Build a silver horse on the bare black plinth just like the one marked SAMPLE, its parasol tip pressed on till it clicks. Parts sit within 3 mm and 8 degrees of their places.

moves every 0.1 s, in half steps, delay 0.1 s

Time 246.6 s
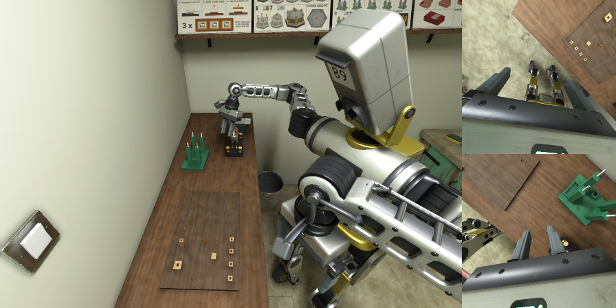C537 R487650477478594475424499565034e571607496 L529615304500600500453500588110e585574260

R481530402
R482532404
R482532404e442498500
R483532403e432498498
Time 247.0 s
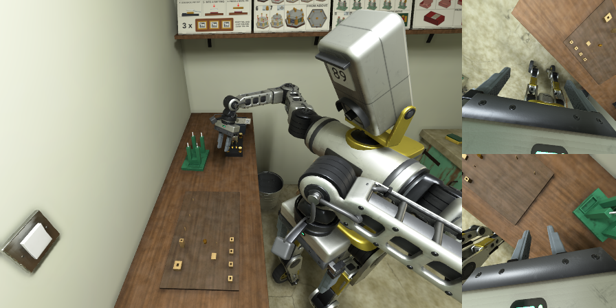C537 R483657455478594475424499565034e562606497 L529615304500600500453500588110e585574260

R483532403e426496493
R482532404e418496486
R480532404e410496478
R482534404
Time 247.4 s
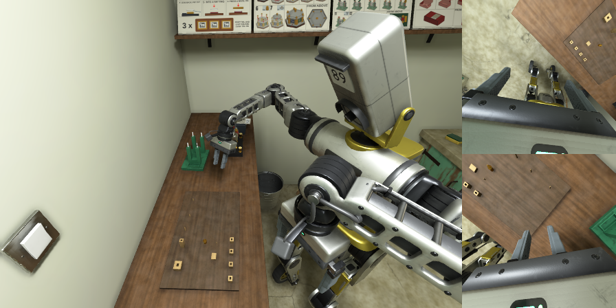C537 R479665434478594475424499565034e545606495 L529614304500600500453500588110e585575261

R482534404
R483536407498500499500
R481536406
R484536405
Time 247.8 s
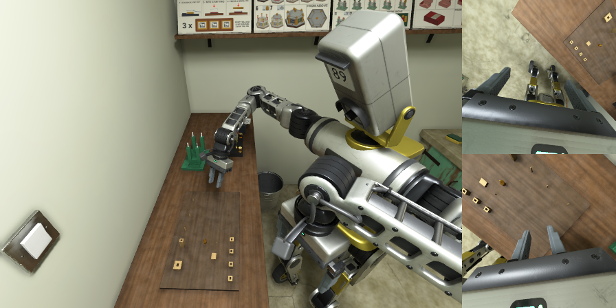C537 R475673412478594475424500565034e523605487 L529615304500600500453500588110e585575260

R482536404
R481536406
R483538407
R482538409499500502500
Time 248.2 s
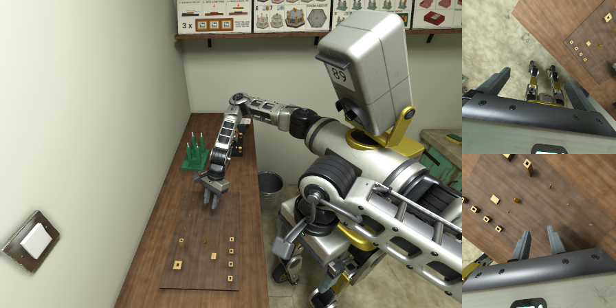C537 R470681391478594475424500565034e503607470 L529615304500600500453500588110e585575260

R482538413e451520414
R485536426e464518424
R489532441e474514438
R494524462e485510462
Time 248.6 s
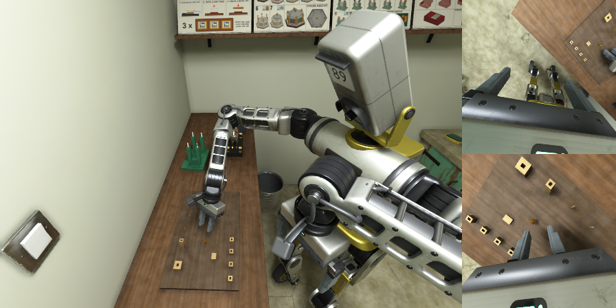C537 R467690372478594475424500565034e492612452 L529615304500600500453500588110e585574260

R496516480e494512479
R497508492e499508493
Re499500497
hold
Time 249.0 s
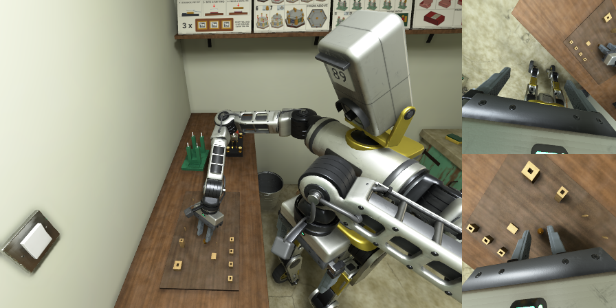C537 R466694366478594474424500565034e490614446 L529615304500600500453500588110e585575260

hold
R499500502
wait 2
R499500502
hold
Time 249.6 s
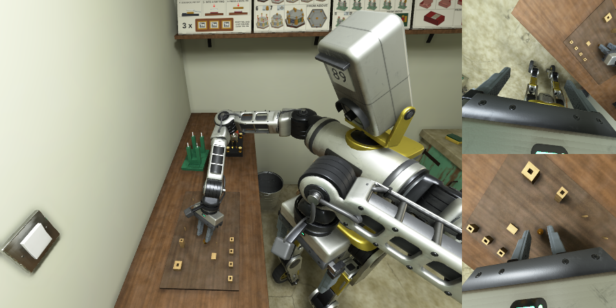C537 R466694366478594474424500565034e490614446 L529615304500600500453500588110e585575260

hold
hold
R500510500500500500494
R498520499
R499530497
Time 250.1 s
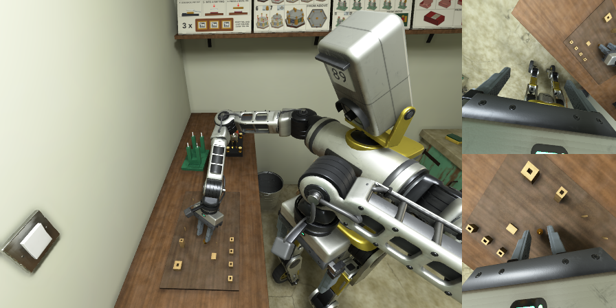C537 R465695366478594474424500565028e490614446 L529615304500600500453500588110e585575260

R501536498
R501530498
R500518500
R500508500
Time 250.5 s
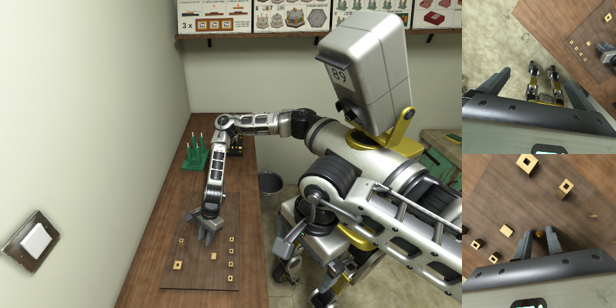C537 R465702366478594474424500565028e490618444 L529615304500600500453500588110e585575260

hold
hold
R500500500498500499472
hold
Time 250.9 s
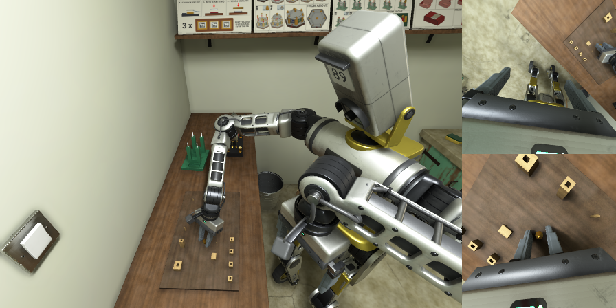C537 R465703366478594474424500565028e490618444 L529615304500600500453500588110e585575260

R499500502500500500500
hold
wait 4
R501498498
hold
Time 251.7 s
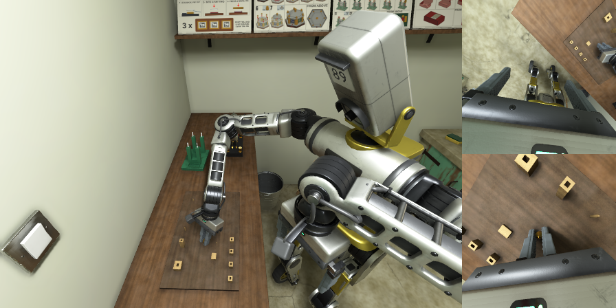C537 R465703366478594474424500565013e490618444 L529615304500600500453500588110e585575260

R501500498
hold
hold
R500494500
R500488500
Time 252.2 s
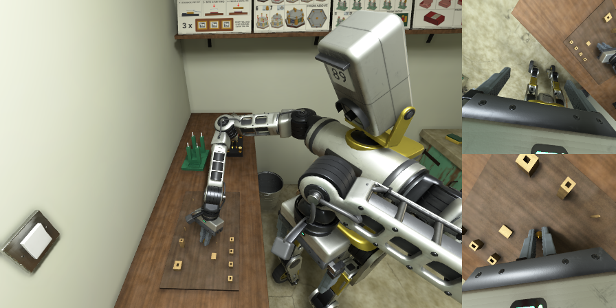C537 R465702366478594474424500565013e490618444 L529615304500600500453500588110e585575260

R499480502
R500472504
R505460522
R509454545502500501500
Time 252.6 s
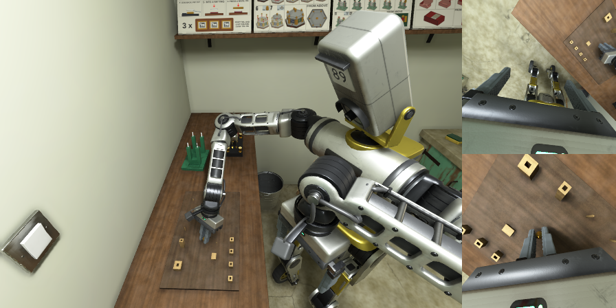C537 R465698366478594474424500565013e490617445 L529615304500600500453500588110e585575260

R514452567
R519452585
R520454592
R519458594
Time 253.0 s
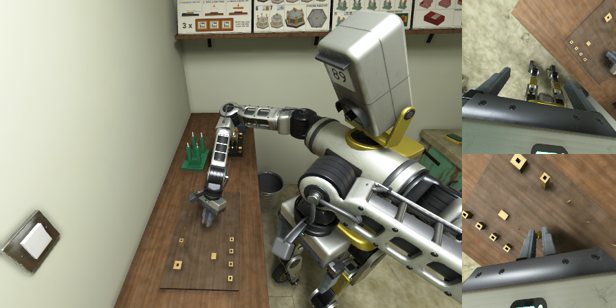C537 R468687380477594474424499565013e496611461 L529615304500600500453500588110e585575260

R519460594
R518462596
R520464596
R520464596
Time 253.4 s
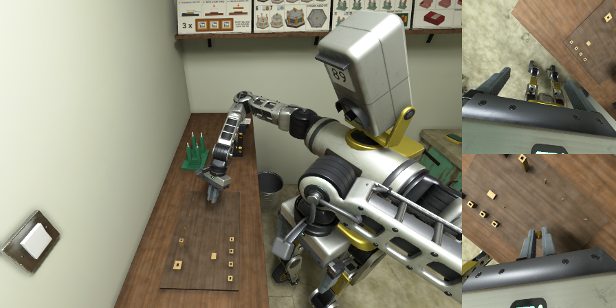C537 R473678401477594474424499565013e512607480 L529615304500600500453500588110e585575260

R518464596
R518466596e603500544
R518466596e602508537
R520466595
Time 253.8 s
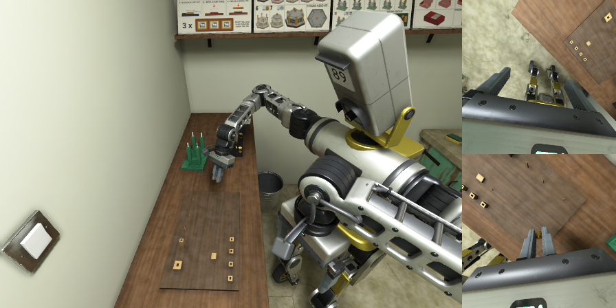C537 R477670423477594474424499565013e535605492 L529615304500600500453500588110e585575260

R520468596
R519468598
R519468598
R519468598e571506501
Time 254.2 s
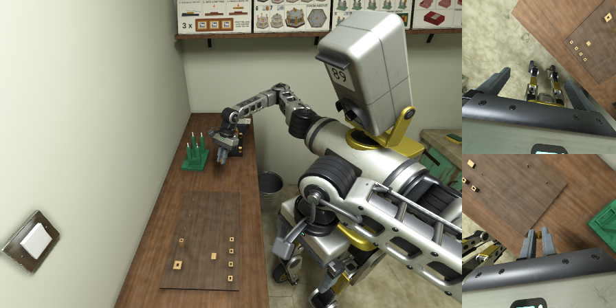C537 R482662445478594474424500565013e556606496 L529615304500600500453500588110e585575260

R519468598e557514497
R517470597
R519470598
R519470598
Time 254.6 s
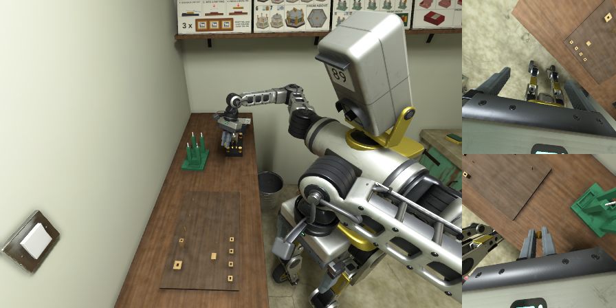C537 R487655466478594474424500565013e569608496 L529615304500600500453500588110e585575260

R519470598
R519472598e517502497
R519474598e510502498
R519472598e497492501
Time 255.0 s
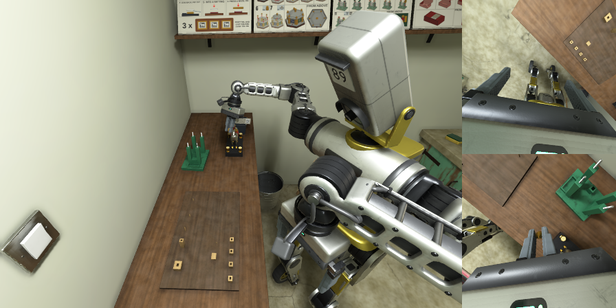C537 R491649488478594474424500565013e575607495 L529615304500600500453500588110e585575260

R518474600e490490502
R519474598e483492503
R519476598
R518480596
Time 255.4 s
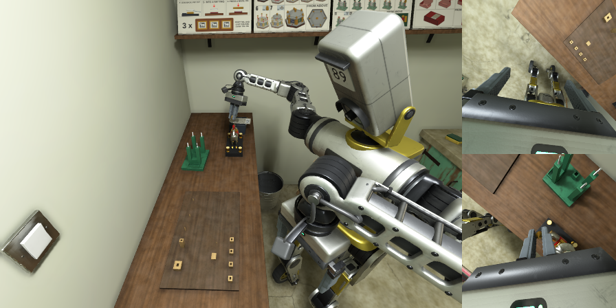C537 R496642510478594473424500565013e573605496 L529615304500600500453500588110e585575260

R516486586
R512490571
R508498548
R503504526
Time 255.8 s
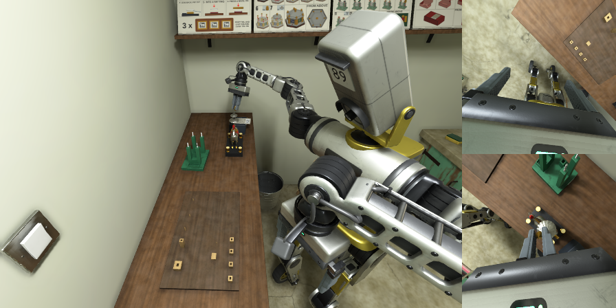C537 R500639529477594473424500565013e565602496 L529615304500600500453500588110e585575260

R501504512
hold
hold
R500500500500502500500
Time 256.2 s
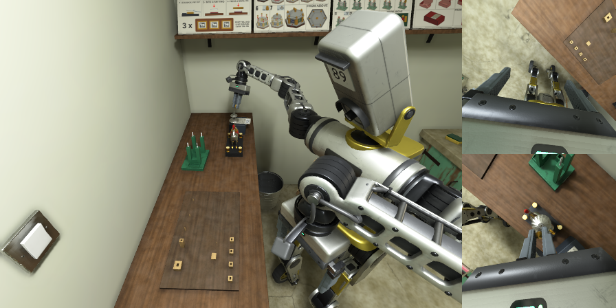C537 R501639533478594474424500565013e563601497 L529615304500600500453500588110e585575260

hold
hold
R490502493
R482506487
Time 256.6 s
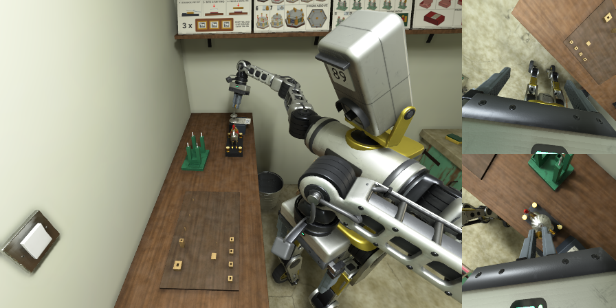C537 R501639533478594474424500565013e563601496 L529615304500600500453500588110e585575260

R484512488
R490518493
R496518498
R500516500
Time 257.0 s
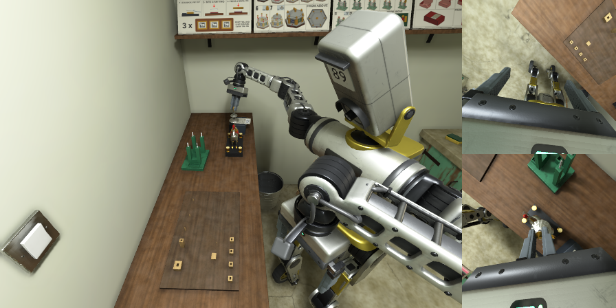C537 R497642530478594474424500565013e562602497 L529615304500600500453500588110e585575260

R500514500
R499516502
R499520502
R499522502
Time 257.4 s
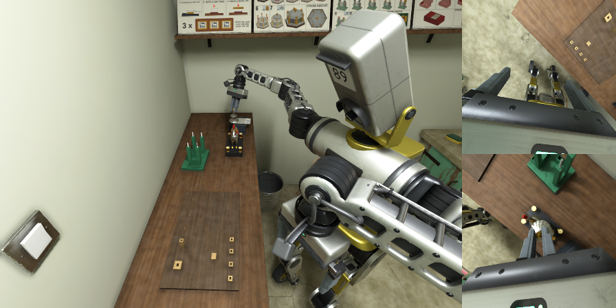C537 R497644530477594474424499565013e563603497 L529615303500600500453500588110e585575260

R499520502
R501518503
hold
hold
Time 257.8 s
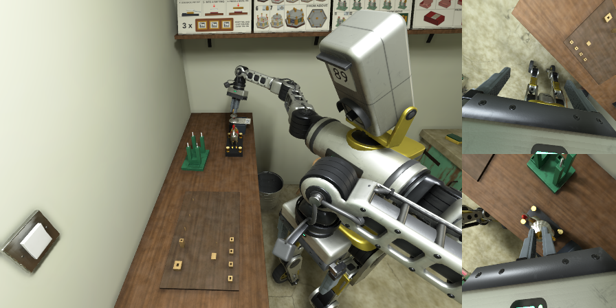C537 R497645530476594474424499565013e563603497 L529615303500600500453500588110e585575260

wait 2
R501510503
R501502503
R499496502
R500492500
R500492500
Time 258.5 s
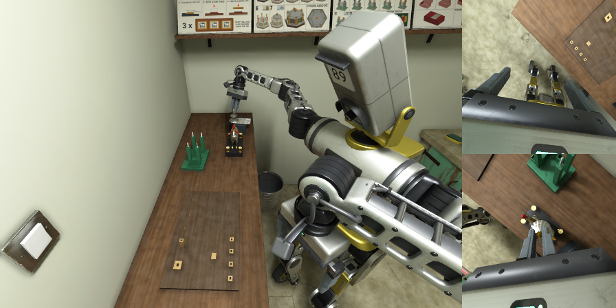C537 R497645530477594474424500565013e563603497 L529615304500600500453500588110e585575260

hold
hold
hold
R500502500
R502506501
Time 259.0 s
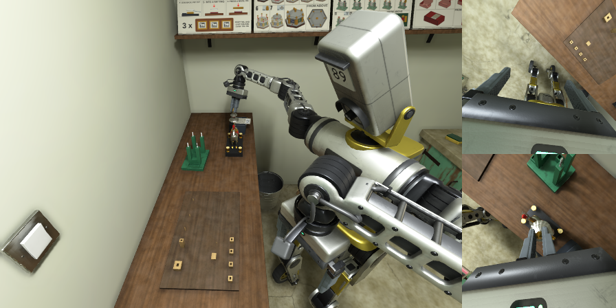C537 R497644530478594474424500565013e563603497 L529615304500600500453500588110e585575260

R503510499e501510503
R501510498501500498500e502510501
R502512501
R499518502
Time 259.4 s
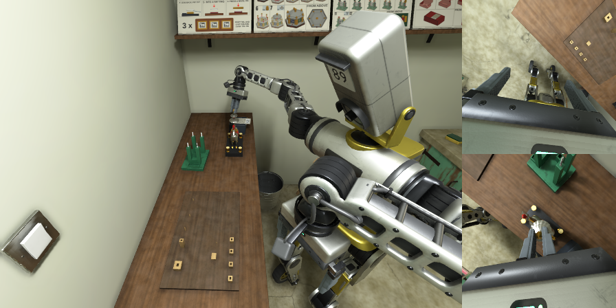C537 R498645530477594474424500565013e563604497 L529615303500600500453500588110e585575260

R501522503
R501524503
hold
hold
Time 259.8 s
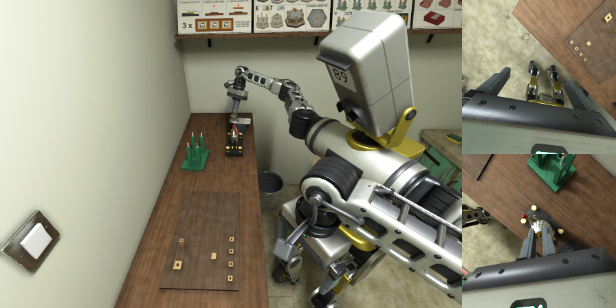C537 R498646530477594474424499565014e563604497 L529615303500600500453500588110e585575260

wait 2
R501508503
R501500503
R499492502
R500486500
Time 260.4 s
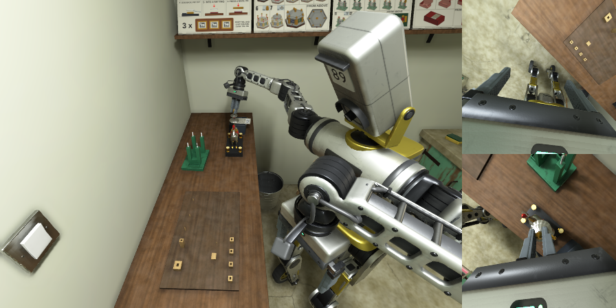C537 R498646530478594474424500565013e563604497 L529615304500600500453500588110e585575260

R500488500
R500494500
hold
hold
R500504500
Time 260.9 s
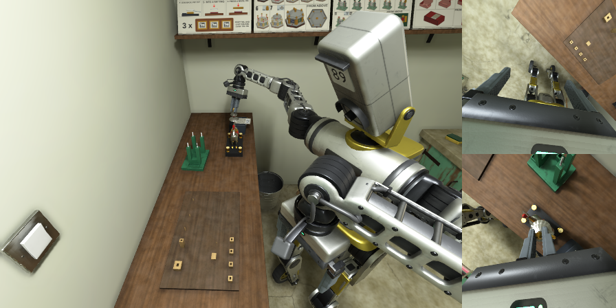C537 R498644530478594474424500565013e562603497 L529615304500600500453500588110e585575260

R500508500
hold
R500502500500500500510
hold
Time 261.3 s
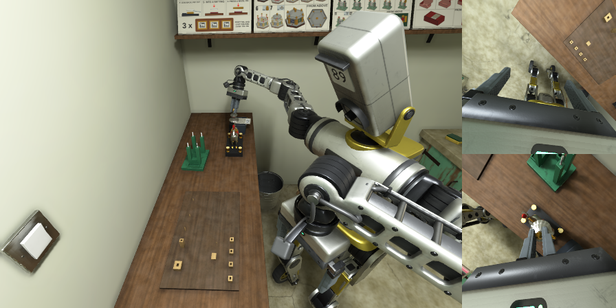C537 R498645530478594474424500565013e562603497 L529615304500600500453500588110e585575260

hold
hold
R502498501
R500492500
R500482500
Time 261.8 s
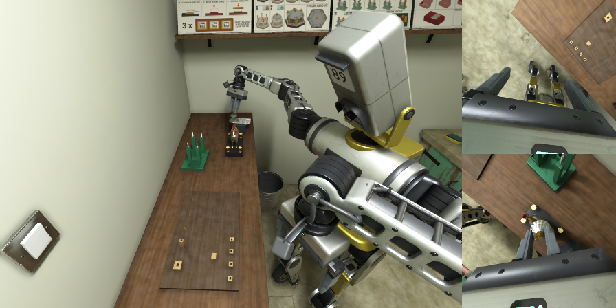C537 R498645530478594474424500565023e562603497 L529615304500600500453500588110e585575260

R500468500
R502454496500500500537
R512444479
R524438460e542470496
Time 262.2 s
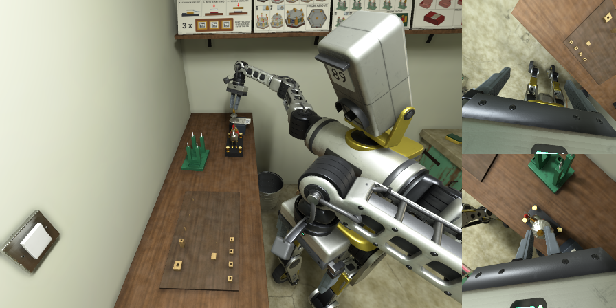C537 R498638530478594474424500565025e562600496 L529615304500600500453500588110e585575260

R534442443
R541450426
R544460419
R546470420
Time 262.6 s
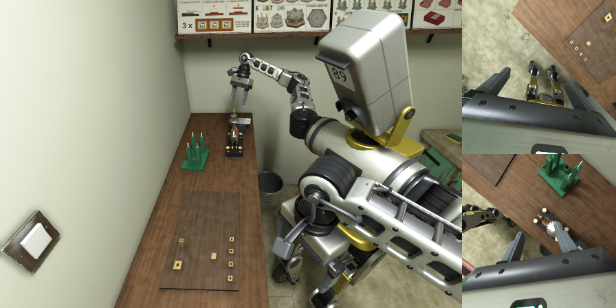C537 R505625518478594475424500565060e574595495 L529615304500600500453500588110e585575260

R541482429
R533492442
R518502462
R510508480
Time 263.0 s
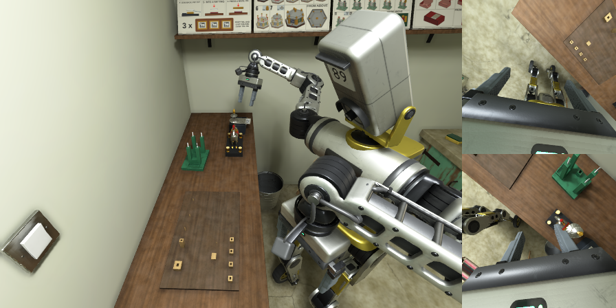C537 R513620503478595475424500565060e587596491 L529615304500600500453500588110e585575260

R504508491
hold
R500500500498500499500
hold
